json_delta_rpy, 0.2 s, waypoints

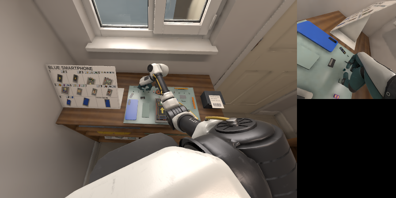R 534 -206 40, -1 0 -100, 47 88 0, 5, tips 17 33 107, 18 61 108, 7 44 74, -10 40 66, -22 39 60. Base. Camera 65 -31 708, 49 -21 -85, -39 -92 1

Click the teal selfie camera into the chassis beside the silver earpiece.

{"arm": {"position": {"x": 14.5, "y": 7.3, "z": -11.7}, "rotation": {"roll": 0.2, "pitch": -0.5, "yaw": -0.2}, "thumb": {"thumb_x": 0.0, "thumb_y": -0.2, "thumb_z": 0.1}, "index": {"index_x": -0.3, "index_y": 0.1, "index_z": 0.0}, "middle": {"middle_x": -0.1, "middle_y": 0.1, "middle_z": -0.3}, "ring": {"ring_x": -0.1, "ring_y": 0.1, "ring_z": -0.3}, "little": {"little_x": 0.4, "little_y": -0.1, "little_z": -0.3}}}
